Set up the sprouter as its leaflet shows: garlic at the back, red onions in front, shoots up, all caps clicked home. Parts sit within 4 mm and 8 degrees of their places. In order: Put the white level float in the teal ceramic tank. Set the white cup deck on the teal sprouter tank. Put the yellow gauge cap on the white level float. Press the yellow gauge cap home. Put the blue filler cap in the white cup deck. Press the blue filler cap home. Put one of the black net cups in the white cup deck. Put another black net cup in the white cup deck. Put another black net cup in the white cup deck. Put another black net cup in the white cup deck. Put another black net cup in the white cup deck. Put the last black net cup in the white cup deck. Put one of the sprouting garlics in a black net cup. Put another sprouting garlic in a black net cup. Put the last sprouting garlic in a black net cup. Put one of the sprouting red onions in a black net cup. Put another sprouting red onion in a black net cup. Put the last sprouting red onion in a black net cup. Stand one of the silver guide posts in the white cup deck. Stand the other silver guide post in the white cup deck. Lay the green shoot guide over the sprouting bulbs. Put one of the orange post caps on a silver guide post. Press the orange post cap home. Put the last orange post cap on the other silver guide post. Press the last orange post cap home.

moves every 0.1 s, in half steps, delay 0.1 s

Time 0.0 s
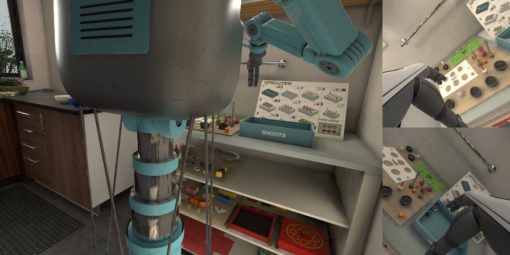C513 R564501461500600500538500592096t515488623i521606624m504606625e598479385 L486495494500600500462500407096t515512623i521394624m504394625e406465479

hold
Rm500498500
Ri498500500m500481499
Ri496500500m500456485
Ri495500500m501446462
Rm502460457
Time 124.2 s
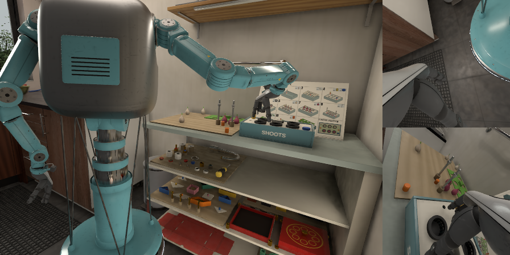C513 R584538477500600500470500595071t515488623i515605624m506543575e528494437 L332640451488583445509446417096t515512623i521394624m504394625e328519437

R496468501500498500500
R478456511500492500500t500505501i500495501
R449460528500484500500t500510501i500489501
R423476542500476502500t500514501i500488501
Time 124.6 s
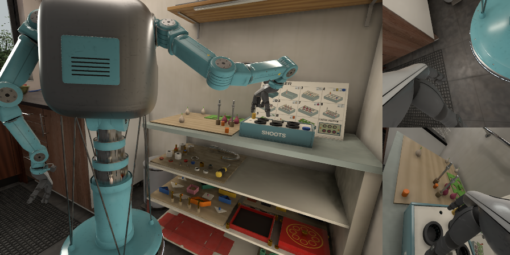C513 R581531479500600500466500594067t515491624i515601625m506544574e528493435 L332640451488583445509446417096t515512623i521394624m504394625e328519437

R409494551500470502500t500513500i500487500e473512481
R404508554500468502500t500512500i500487500e477506479
R400514555500468502500t500512500i500487500e478510484
R400514555502468502500t500503500i500498500
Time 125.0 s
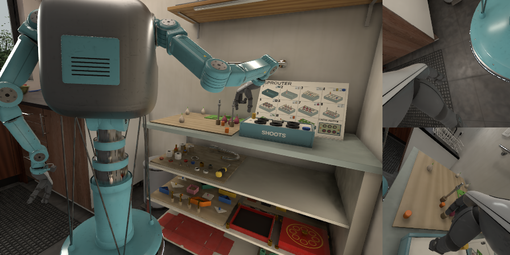C513 R562530490500600499447501585041t515508624i515584625m506544574e523495432 L332641451488583445509446417096t515512623i521394624m504394625e328519437

R400512555502468502500t500507500i500496500m500500499
R400512555500468502500t500503500i500496500m499500500
R400512555500468502500i500495500
R400512555500468502500t500503500m500500501
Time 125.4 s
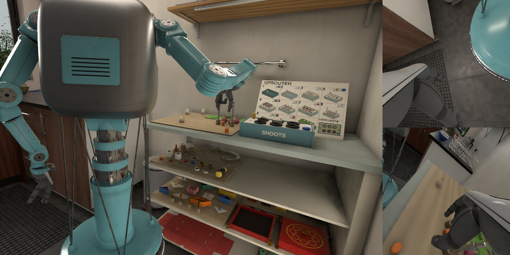C513 R541533501500600499429501571032t515514624i515578625m506544574e519499432 L332640451488583445509446417096t515512623i521394624m504394625e328519437

R402512555500468502500i500497500m501500500
R402512555502468502500t500501500i500499500
R402512555502468502500t500502500i500498500
R400512555500468502500t500501500i500501500
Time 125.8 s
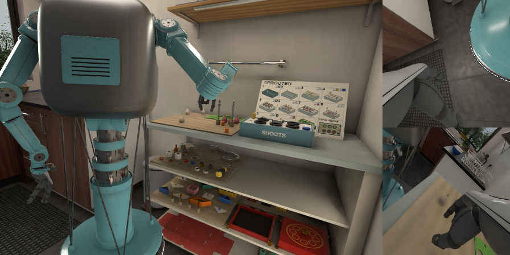C513 R520535512500600500415500552028t515516624i515576625m507544574e521502437 L332640451488583445509446417096t515512623i521394624m504394625e328519437

R400512555500468502500
R405510554500470500500i500501500
R413510550502472500500e514520573
R427508541502476502500
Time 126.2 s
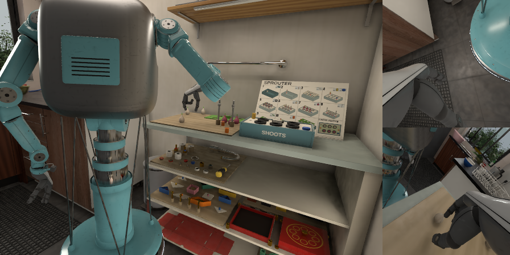C513 R500538524501600499405501532028t515517624i515576625m507544574e526505449 L332640451488583445509446417096t515512623i521394624m504394625e328519437

R445506531500484502500
R467504520500490502500
hold
hold
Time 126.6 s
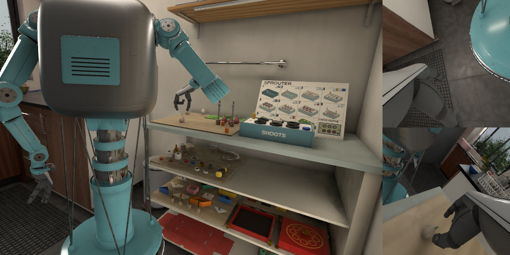C513 R490539529500600500402500521028t515517624i515576625m507544574e527508460 L332640451488583445509446417096t515512623i521394624m504394625e328519437

hold
R500520500
R500540500
R500554500
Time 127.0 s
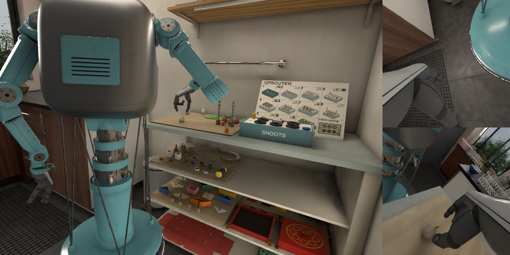C513 R490542529500600500402500521028t515517624i515576625m507544574e527508460 L332640451488583445509446417096t515512623i521394624m504394625e328519437

R500558500t500503500i500497500
R500550500t500504500
R500536500t500502500i500498500
R500520500t500503500i500497500
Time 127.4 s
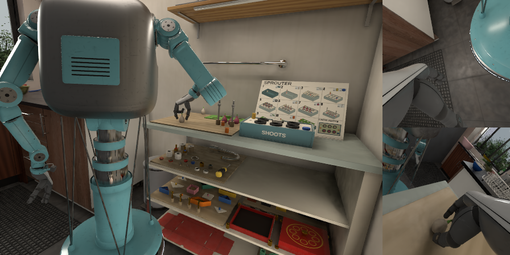C513 R490552529499600500402500521024t515520625i515574625m507544574e524510458 L332640451488583445509446417096t515512623i521394624m504394625e328519437

Rt499500500i500499500
Ri500501500
Rt500503500i500498500
Rt500505500i500495500
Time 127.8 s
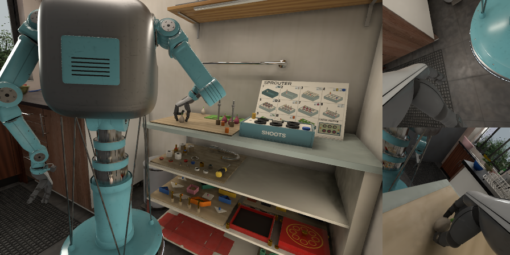C513 R490554529500600500402500521023t515520625i515573625m507544574e523511458 L332640451488583445509446417096t515512623i521394624m504394625e328519437

Rt500505500
Rt500505500i500495500
Rt500501500i500499500
Rt500504499i500496499m500500499
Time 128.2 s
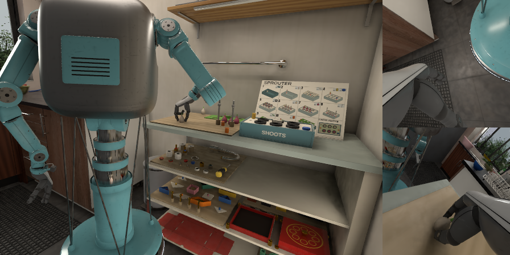C513 R490554529500600500402500522016t515525625i515569626m507544574e523511458 L332640451488583445509446417096t515512623i521394624m504394625e328519437

Rt501505499i501495499m500500497
Rt501506499i501494499
Rt500506499m500500497
R500498500m500500497
